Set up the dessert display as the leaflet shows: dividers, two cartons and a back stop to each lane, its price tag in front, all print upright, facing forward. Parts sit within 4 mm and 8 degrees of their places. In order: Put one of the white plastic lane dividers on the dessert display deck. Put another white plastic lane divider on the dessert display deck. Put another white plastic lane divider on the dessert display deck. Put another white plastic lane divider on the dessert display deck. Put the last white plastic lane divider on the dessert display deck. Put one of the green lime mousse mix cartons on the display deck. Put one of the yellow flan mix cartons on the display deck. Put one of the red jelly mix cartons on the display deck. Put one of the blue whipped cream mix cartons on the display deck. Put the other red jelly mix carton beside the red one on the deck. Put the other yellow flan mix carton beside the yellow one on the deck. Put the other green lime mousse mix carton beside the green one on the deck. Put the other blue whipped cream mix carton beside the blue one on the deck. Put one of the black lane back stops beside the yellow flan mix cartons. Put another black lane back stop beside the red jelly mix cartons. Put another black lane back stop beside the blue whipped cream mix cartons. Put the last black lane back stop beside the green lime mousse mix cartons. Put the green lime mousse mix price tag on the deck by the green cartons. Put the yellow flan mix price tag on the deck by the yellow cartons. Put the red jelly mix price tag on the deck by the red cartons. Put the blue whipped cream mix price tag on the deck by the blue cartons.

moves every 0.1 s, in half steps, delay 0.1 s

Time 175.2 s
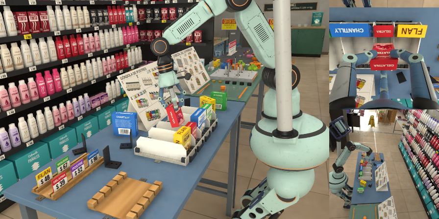C521 R508599519521597490418512444041t500473645i522511645m470516647e569496536

hold
R502502501
R507508498499502502500
R512518496497502501500
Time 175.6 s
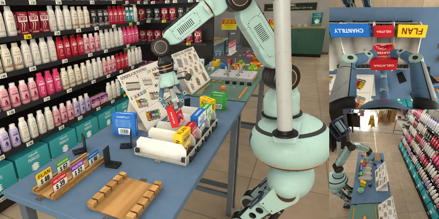C521 R509600519521597489418512444041t500473645i522511645m470516647e570496536

R510536495
R506552496498500499500
R503556497
R505550498
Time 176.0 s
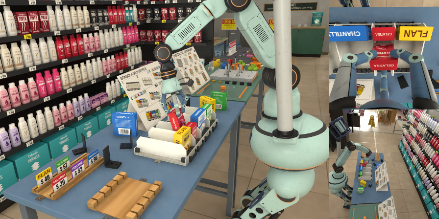C521 R510609518521597488418511444041t500473645i522511645m470516647e566498536

R507542498
R507532498
R505518498
R501506498
